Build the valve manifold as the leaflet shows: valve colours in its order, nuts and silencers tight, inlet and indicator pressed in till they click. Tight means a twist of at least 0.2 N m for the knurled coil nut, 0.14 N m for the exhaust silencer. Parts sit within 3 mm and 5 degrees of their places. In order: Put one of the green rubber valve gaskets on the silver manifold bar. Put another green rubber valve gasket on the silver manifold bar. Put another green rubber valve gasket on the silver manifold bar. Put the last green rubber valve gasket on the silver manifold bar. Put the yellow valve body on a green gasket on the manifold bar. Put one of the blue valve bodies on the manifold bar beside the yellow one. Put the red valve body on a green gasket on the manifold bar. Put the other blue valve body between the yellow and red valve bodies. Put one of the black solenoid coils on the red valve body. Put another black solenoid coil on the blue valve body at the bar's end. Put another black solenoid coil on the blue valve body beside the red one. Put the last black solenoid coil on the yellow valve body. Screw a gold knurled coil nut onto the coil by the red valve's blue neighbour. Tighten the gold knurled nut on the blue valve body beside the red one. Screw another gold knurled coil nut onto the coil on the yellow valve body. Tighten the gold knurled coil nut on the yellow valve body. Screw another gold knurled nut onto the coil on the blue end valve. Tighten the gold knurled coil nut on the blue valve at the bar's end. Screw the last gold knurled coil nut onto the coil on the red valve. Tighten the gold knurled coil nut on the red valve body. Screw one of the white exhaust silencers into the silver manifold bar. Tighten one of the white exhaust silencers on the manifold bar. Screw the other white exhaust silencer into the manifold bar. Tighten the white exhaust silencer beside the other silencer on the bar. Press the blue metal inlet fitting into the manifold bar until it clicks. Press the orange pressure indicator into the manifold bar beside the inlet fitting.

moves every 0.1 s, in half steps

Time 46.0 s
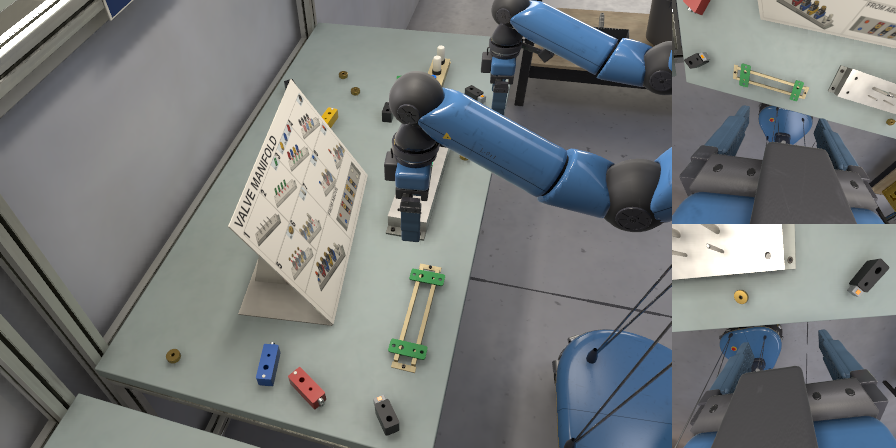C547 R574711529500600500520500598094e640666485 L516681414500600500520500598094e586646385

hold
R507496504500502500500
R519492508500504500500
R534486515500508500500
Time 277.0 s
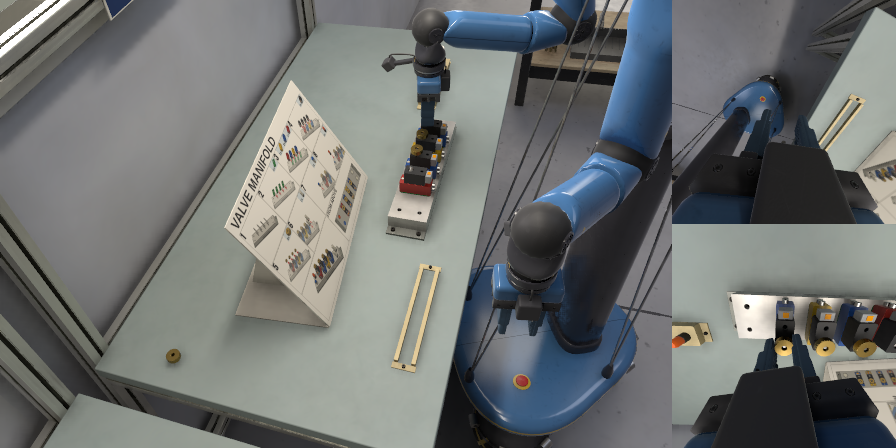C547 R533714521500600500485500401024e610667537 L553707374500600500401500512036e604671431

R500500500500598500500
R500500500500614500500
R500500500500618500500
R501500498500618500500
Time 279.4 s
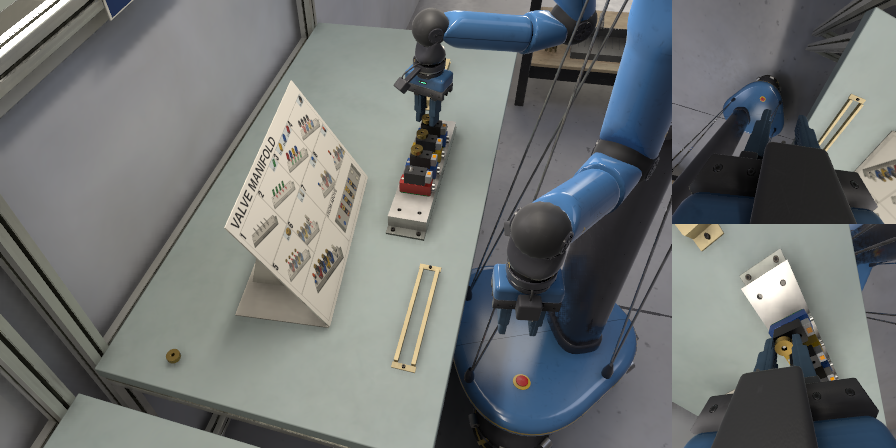C547 R533714520500600500575500434024e610667537 L553707374500600500401500512036e604671431

R500500500500602500500
R500500500500558500500
hold
R500500500500502500500
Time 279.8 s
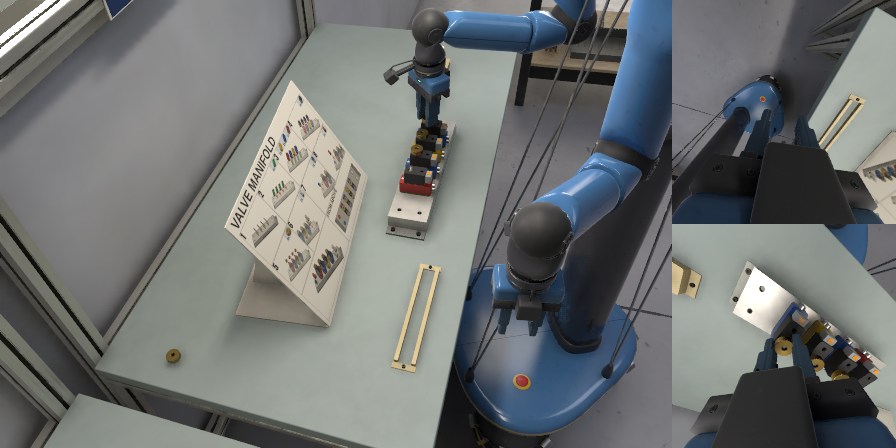C547 R533714521500600500546500411024e610667537 L553707374500600500401500512036e604671431

hold
R500500500500500500510
R500500500500500500508
hold
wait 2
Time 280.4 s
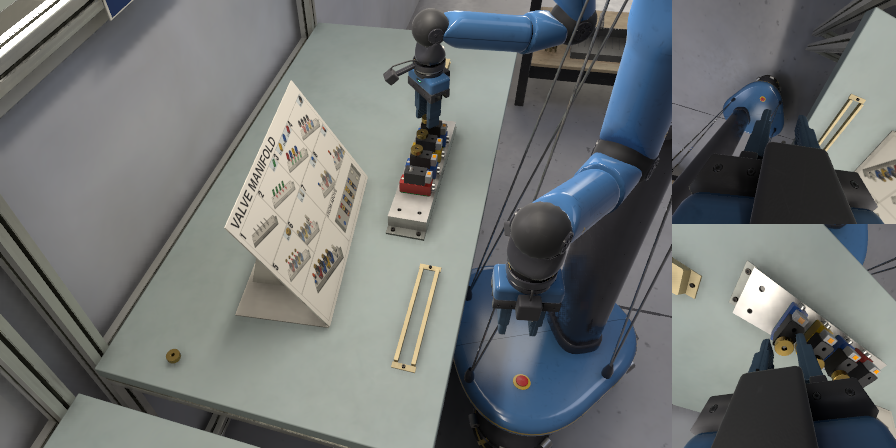C547 R533714521500600500546500411033e610667537 L553707374500600500401500512036e604671431

hold
R500498500500486500500
R500498500500446500500
R500500500500410500500
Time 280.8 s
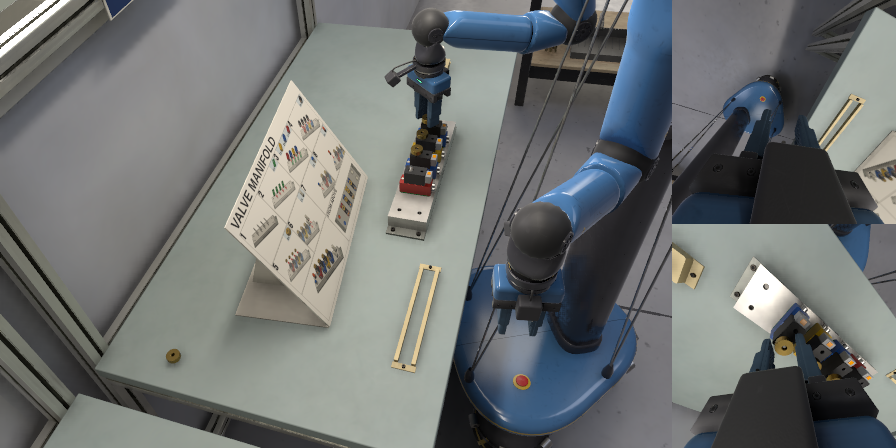C547 R533714520500600500561500421032e610667537 L553707374500600500401500512036e604671431

R500500500500396500500
R500500500500392500500
R500500500500392500500
R500500500500394500500
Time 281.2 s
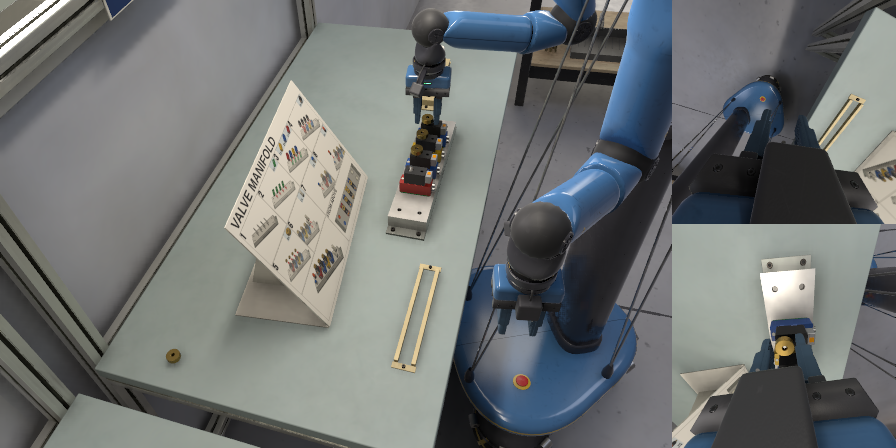C547 R533714520500600500599500490032e610667537 L553707374500600500401500512036e604671431

R500498500500394500500
R500498500500394500500
R500500500500394500500
R502500501500394500500
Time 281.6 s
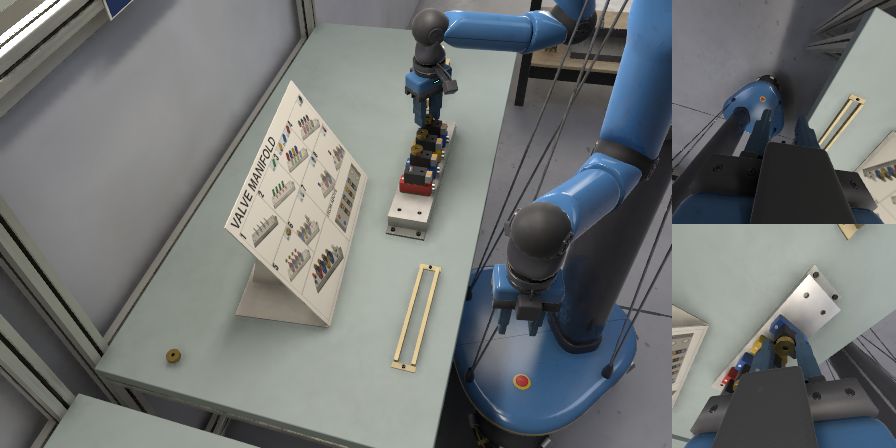C547 R533714520500600500576500565032e610667537 L553707374500600500401500512036e604671431

R502500501500394500500
R500500500500392500500
R500500500500392500500
R500500500500394500500
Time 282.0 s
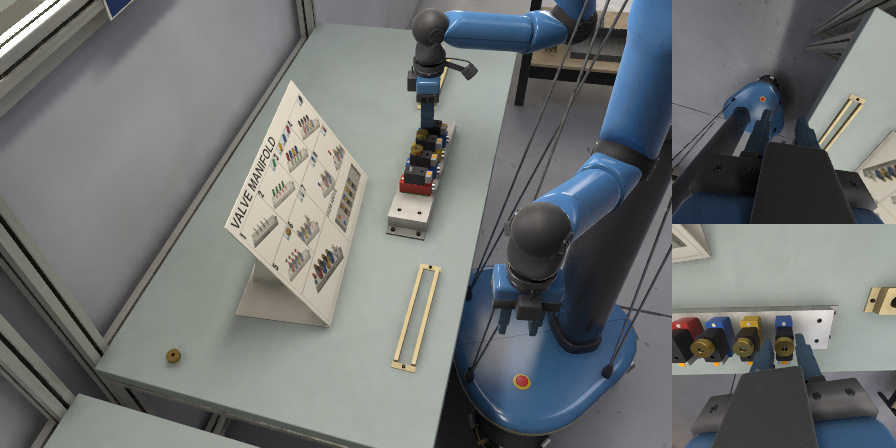C547 R533714521500600500504500600032e610667537 L553707374500600500401500512036e604671431

R500500500500394500500
R500500500500394500500
R500498500500394500500
R500498500500406500500
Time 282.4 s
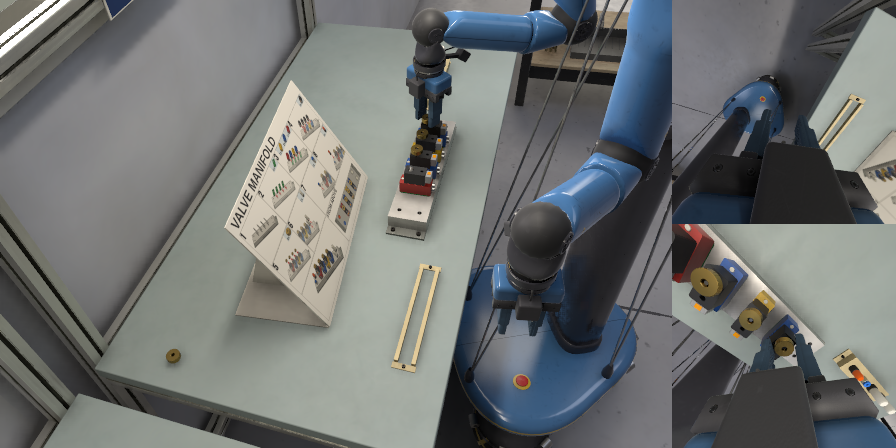C547 R533714521500600500431500572032e610667537 L553707374500600500401500512036e604671431

R500500500500446500500
hold
hold
R500500500500500500468
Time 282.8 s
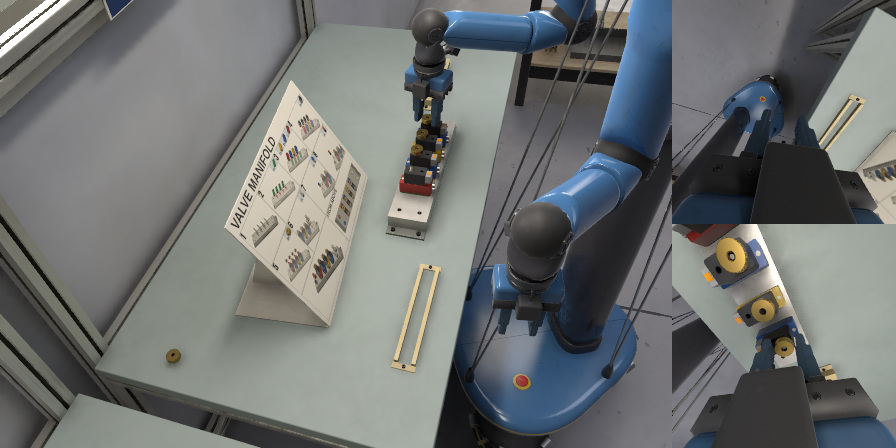C547 R533714521500600500416500554032e610667537 L553707374500600500401500512036e604671431

hold
hold
R500498500
hold
hold
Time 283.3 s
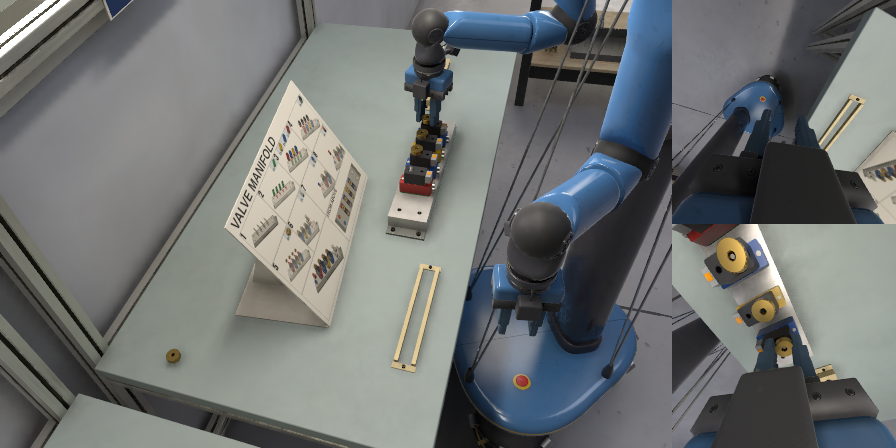C547 R533714520500600500416500554024e610667537 L553707374500600500401500512036e604671431

R500498500500502500500
R500498500500534500500
R500498500500580500500
R500498500500604500500
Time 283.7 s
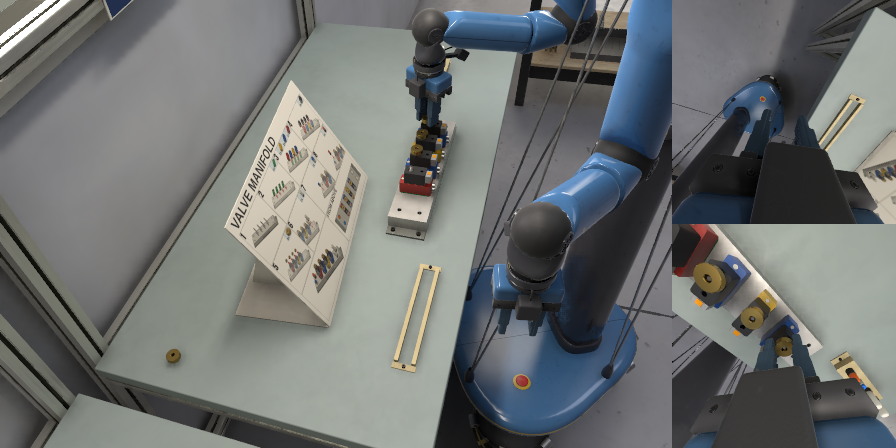C547 R533714521500600499443500582024e610667537 L553707374500600500401500512036e604671431

R500498500500608500500
R500498500501610498500
R500498500501610498500
R500498500500610500500
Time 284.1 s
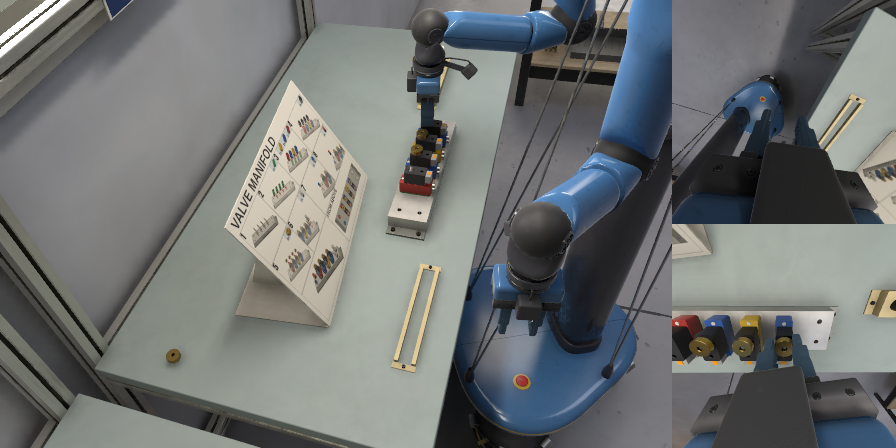C547 R533714521500600500512500599024e610667537 L553707374500600500401500512036e604671431

R500498500500610500500
R500498500500610500500
R500498500500610500500
R500498500500612500500
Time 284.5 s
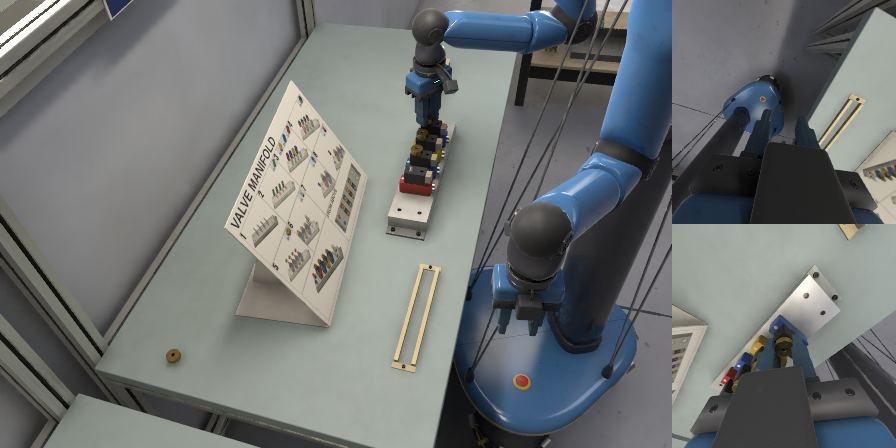C547 R533714521500600500587500549024e610667537 L553707374500600500401500512036e604671431

R500498500500610500500
R500498500500610500500
R498498499500612500500
R498498499500612500500
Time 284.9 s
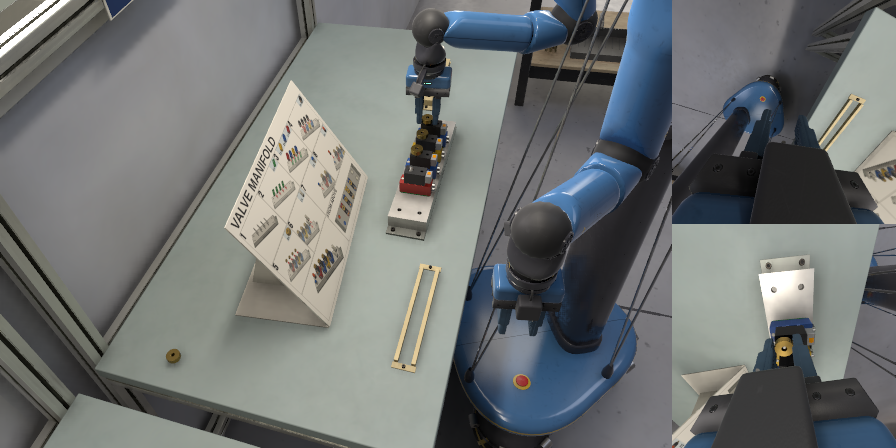C547 R533714521500600500595500468026e610667537 L553707374500600500401500512036e604671431

R500500500500612500500
R500500500500580500500
R500500500500534500500
hold
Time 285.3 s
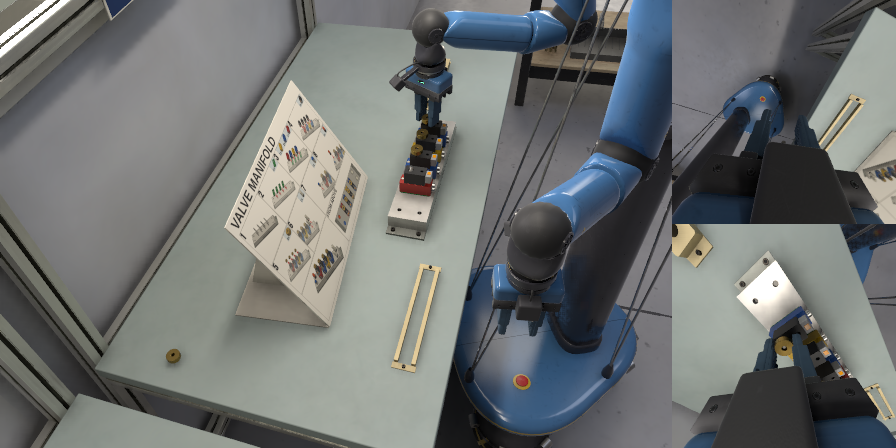C547 R533714521500600500571500430025e610667537 L553707374500600500401500512036e604671431

hold
R500500500500502500510
R500500500500502500508
hold
hold
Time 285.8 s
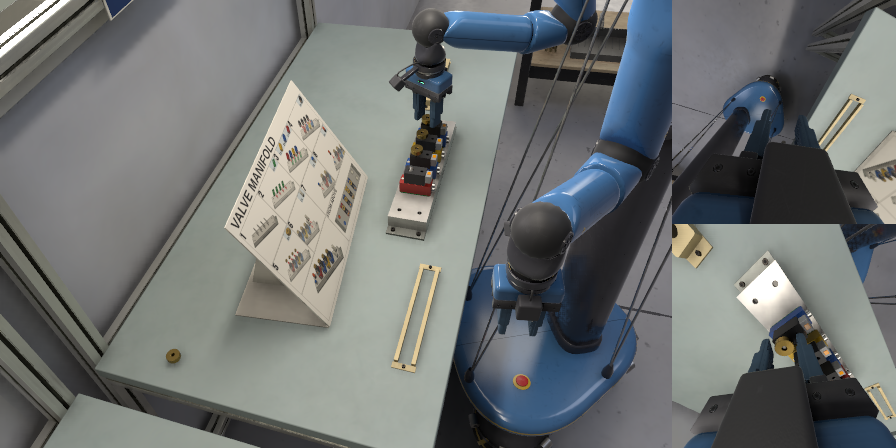C547 R533714521500600500571500429035e610667537 L553707374500600500401500512036e604671431

R500494500
R500480500
R500468500
R500466500
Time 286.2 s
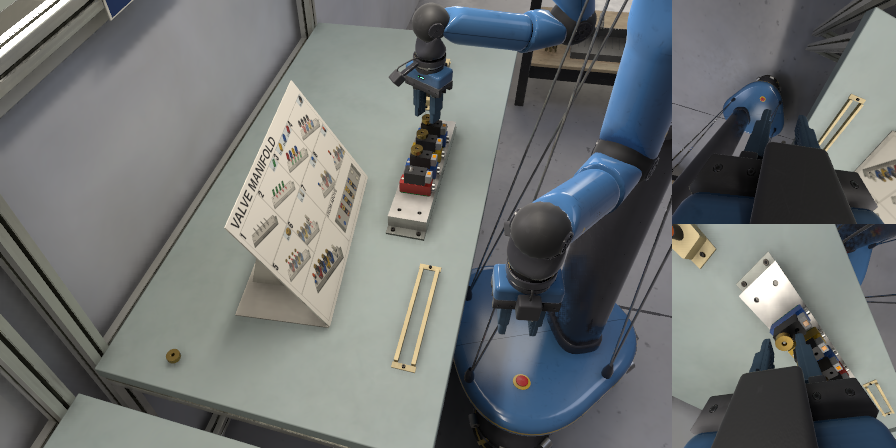C547 R533710521500600500570500429033e610668537 L553707374500600500401500512036e604671431

R500472500
hold
hold
R502500501
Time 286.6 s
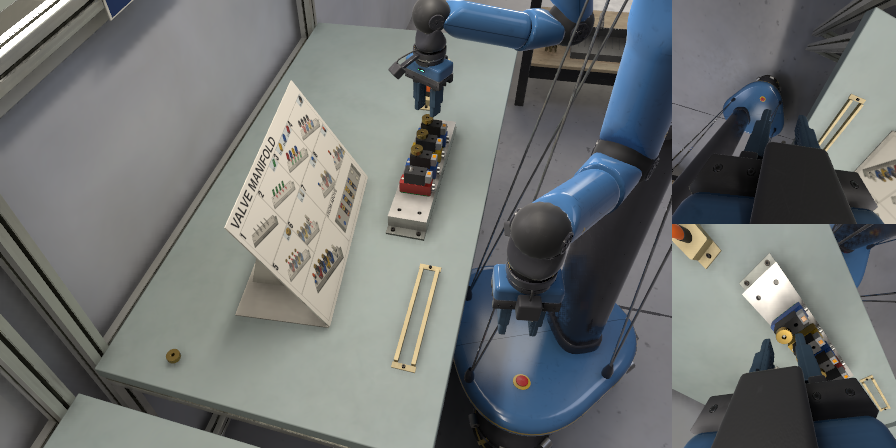C547 R533707520500600500570500429033e609668537 L553707374500600500401500512036e604671431

B500502496
B501507487
B502513475
B503519464
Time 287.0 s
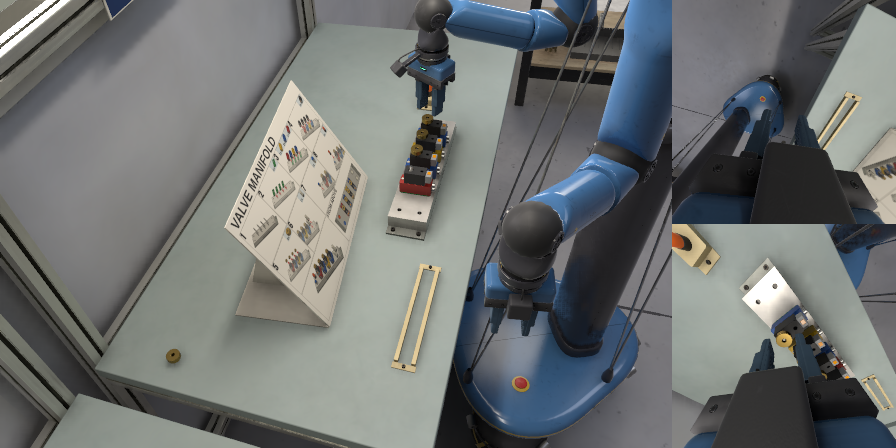C547 R534707521500600499568500427033e611668534 L550707374500600500401500515036e602671429

B504524453
B505528444
B506532436
B506535430
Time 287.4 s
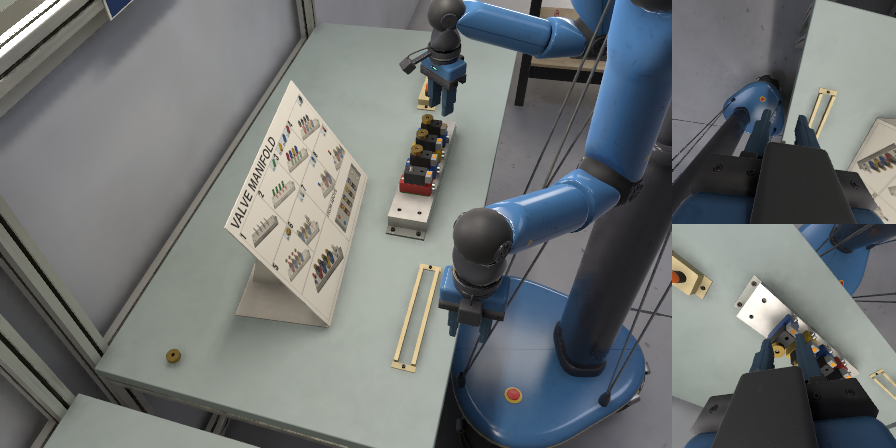C547 R541707521500600500554500416033e619668521 L531707373500600500405500532036e592671419

B507537425
B508537424
B508537424
B507537426
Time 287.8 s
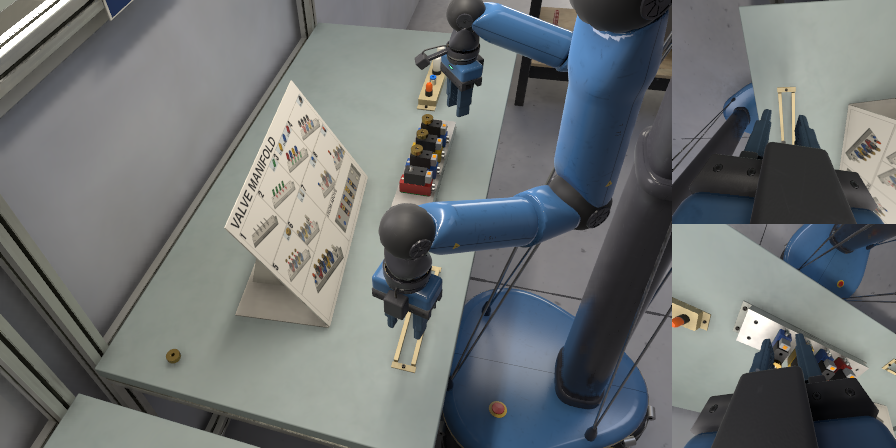C547 R550707519500600500536500407033e626668501 L510707377500600500414500551036e577671408

B506535430
B506532435
B505528442
B504524451
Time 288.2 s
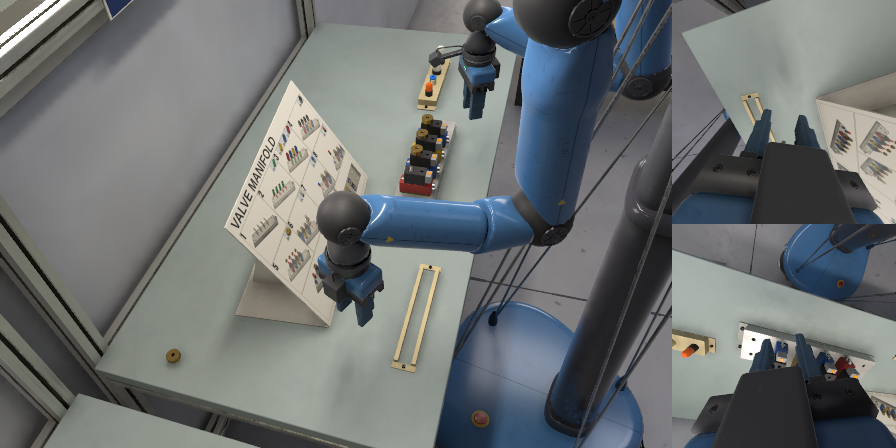C547 R558707516500600500514500401033e629668483 L487707386500600500428500569036e561671402

B503519462
B502514474
B501507486
hold
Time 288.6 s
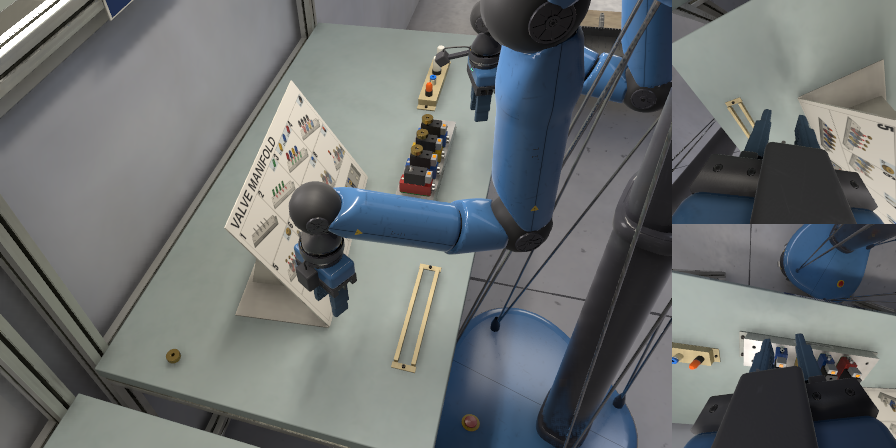C547 R561707514500600500506500400033e628668476 L478707391501600500434500575036e555671400

hold
hold
hold
hold
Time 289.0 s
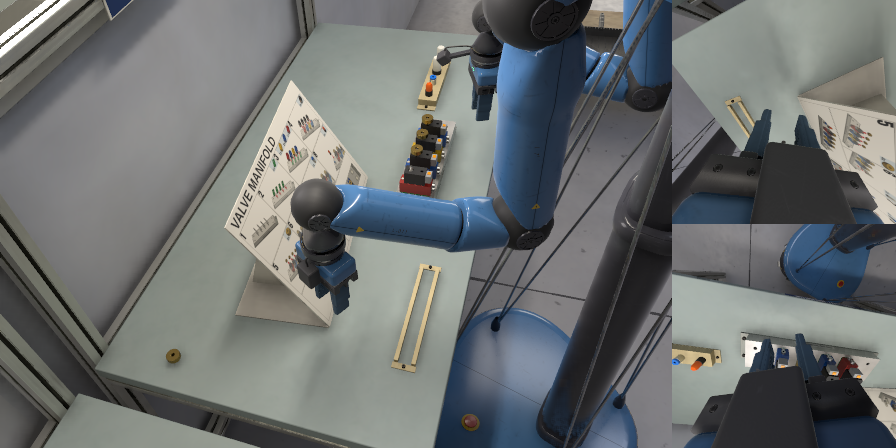C547 R561707514500600500505500400033e629668476 L479707391500600500434500575036e555671400

hold
R504500508500488500500 L482502490500498500507
R513500522500474500500 L463504479500494500500
R525500539500456500500 L436510465500488500500
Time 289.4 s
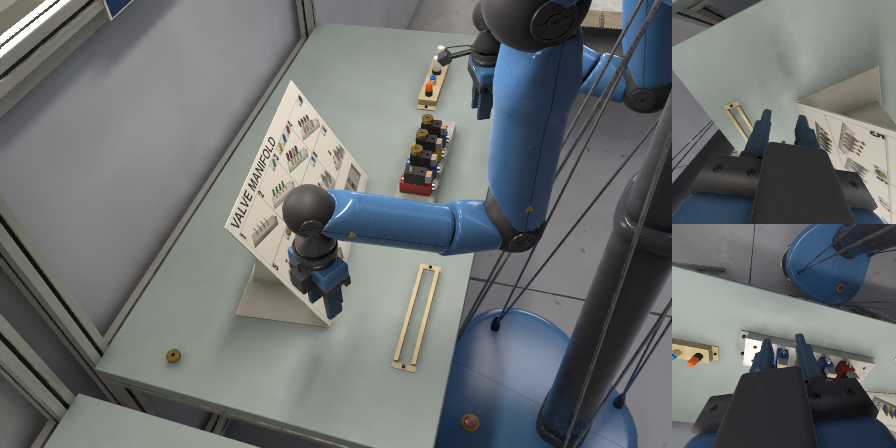C547 R562707516500600500515500401033e628668475 L475707389500600500432500574036e550671400

R532500552500440500500 L412514456500484500500
R530498551501438498500 L398514454500482500500
R525498542501446498500 L391516459500482500500
R518500531501460498500 L388516469499482502500
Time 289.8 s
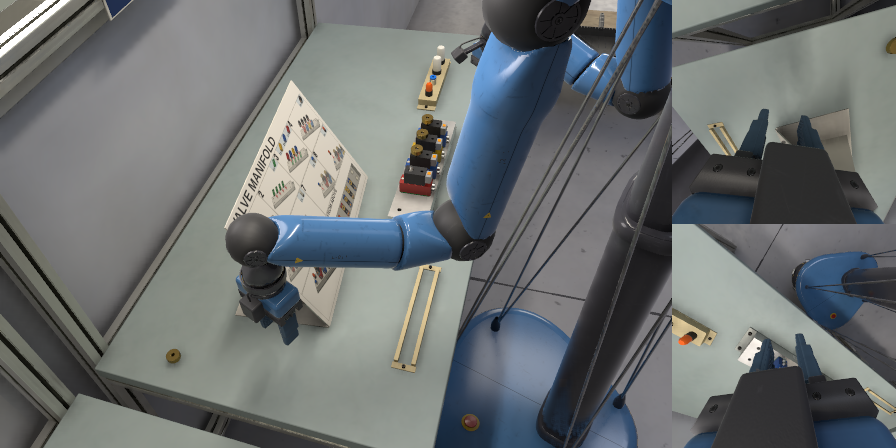C547 R569707527500600499555500417033e623668472 L453711379501600501423500564043e529670395

R512500520501476498500 L388514482499480502500
R507500511 L386514496499480502500
R502500504502498501500 L386514506499482502500
L387514517500482503500
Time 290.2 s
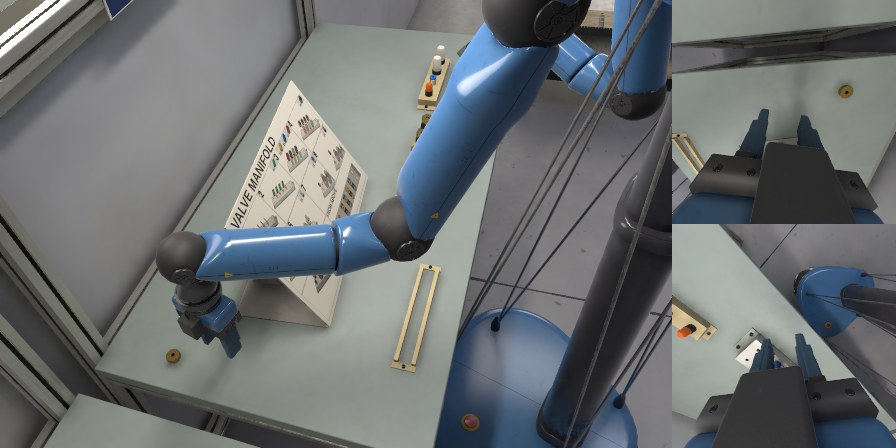C547 R570707530500600500564500423033e621669471 L428714377501600500415501552043e506662392

L389514527500482503500
L398512532499484502500
L412510534500486500500
L439506527502490501500
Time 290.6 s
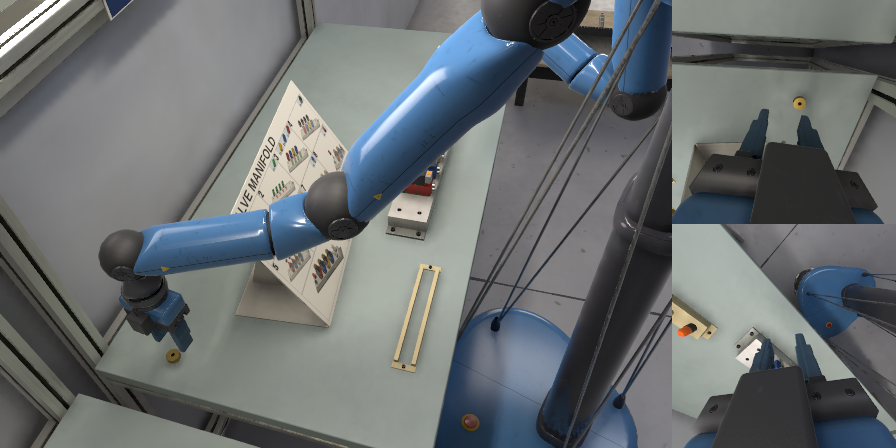C547 R570707529500600500564501423033e622668471 L406718383501600500409501541043e484647392

L464502515500494503500
L485502508
hold
hold
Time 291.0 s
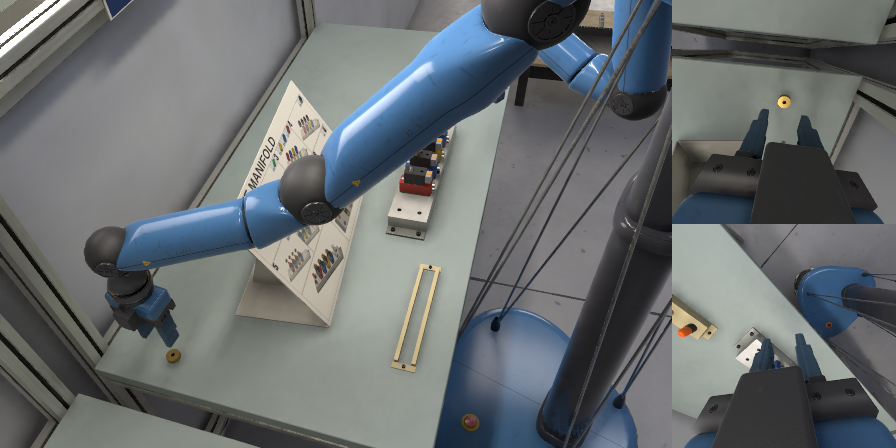C547 R570707530500600500564501423033e622668471 L401718385500600500408500539043e479641393

L500498500
R500500500 L500500500
R500510500e499510502 L500510500e500510500
R500526500e499528502 L500526500e500526500
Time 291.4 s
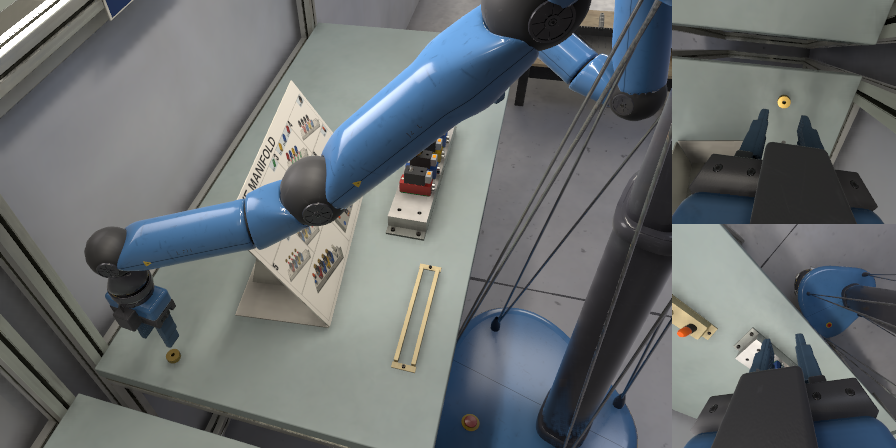C547 R570708530500600500564501423033e622669471 L401719385500600500408500539043e479642393

R501540498e499540502 L500540500e500540500
R500546500e500544500 L500548500e498542499
R500548500e500542500 L500548500e497540500
R500542500e500542500 L500542500e500540500
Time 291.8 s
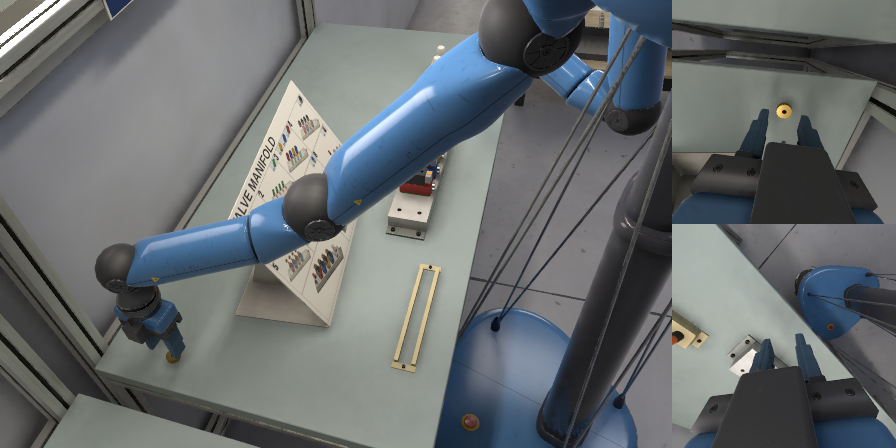C547 R570718529500600500564500423033e622678471 L401729385500600500408500539043e479651393

R500530500e497540503 L500530500e503544500
R502512501e497524503 L500512500e503526500
hold
R500500500
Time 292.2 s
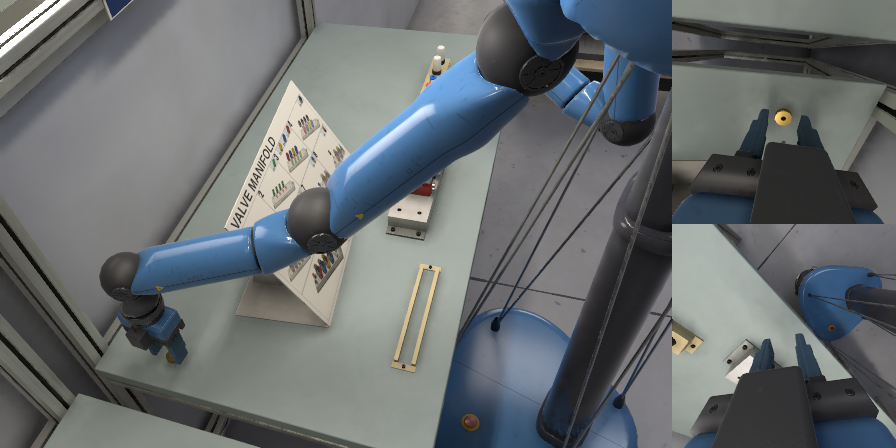C547 R570721530500600500564501423033e621684471 L401733385500600500408500539043e479657393

hold
hold
L502512504
L502522507
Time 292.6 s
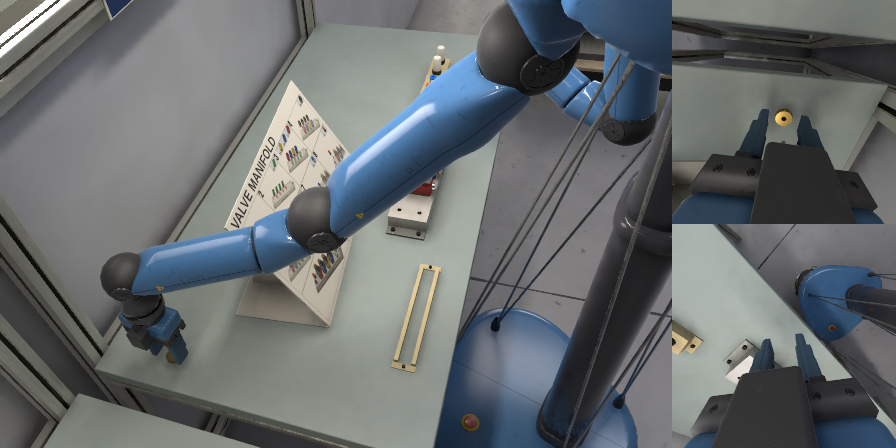C547 R570722529500600500564501423033e622684471 L402734385500600500408500539043e479657393

L502522504
L500518500
L500510500
hold
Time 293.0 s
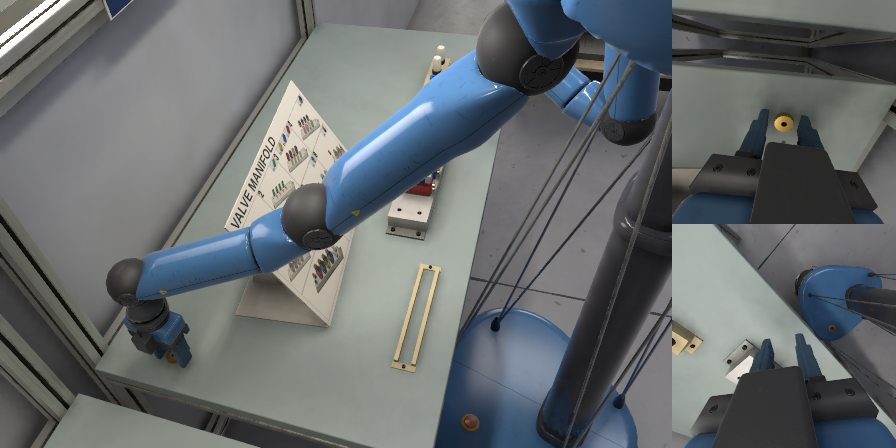C547 R570722530500600500564501423033e622684471 L402738386500600500408500539043e478655393

hold
L500500500500500500460
L500500500500500500460
L500500500500500500460
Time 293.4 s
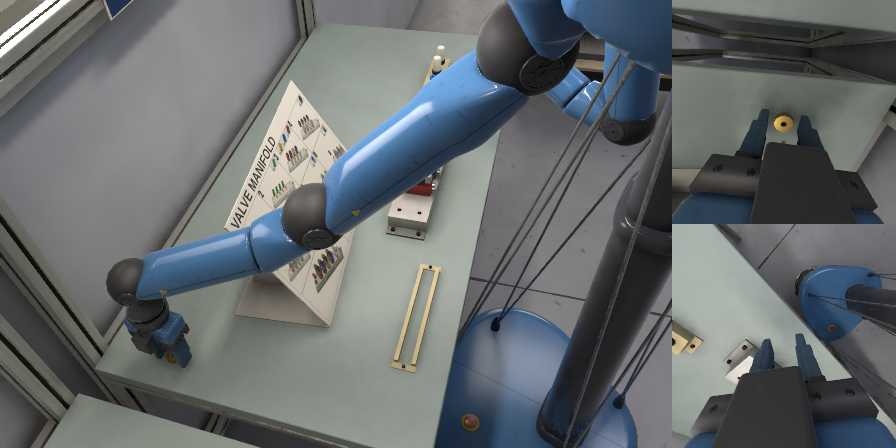C547 R570722529500600500564501423033e622684471 L402738386500600500408500539043e477655393

hold
L500498500500500500464
hold
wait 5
R501494498 L500496500e501496498
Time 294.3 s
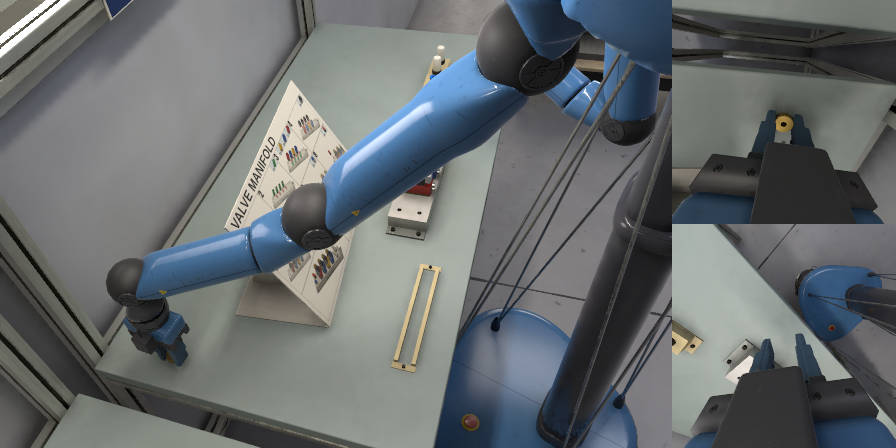C547 R570722529500600500564501423033e622684471 L402738386500600500408500539025e477655393

R501482498e499482502 L500482500e501484498
R500466500e499468502 L501464498e503470500
R502454501e497460503 L501452498e504464501
R502450501e497460503 L503450500e506466499
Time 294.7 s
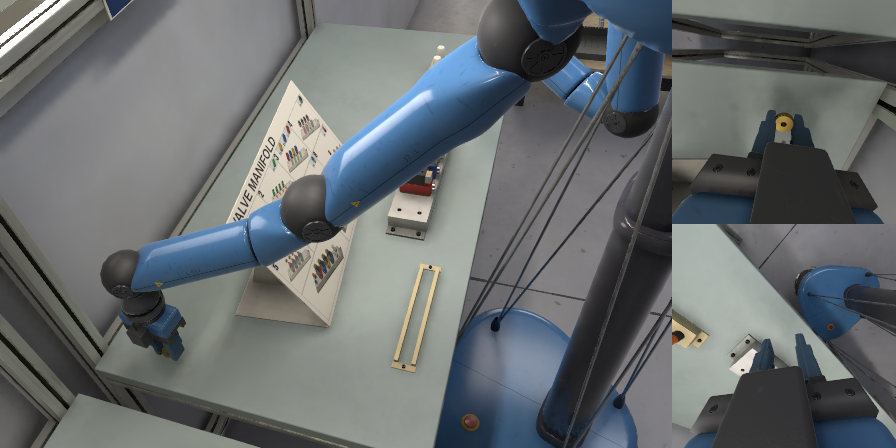C547 R570715529500600500564501423033e621678471 L402731386500600500408500539025e478650393

R500456500e497460503 L502456501e503464500
R500464500e500460500 L499462502e497458500
R500478500e503460497 L500476500e493454499
hold
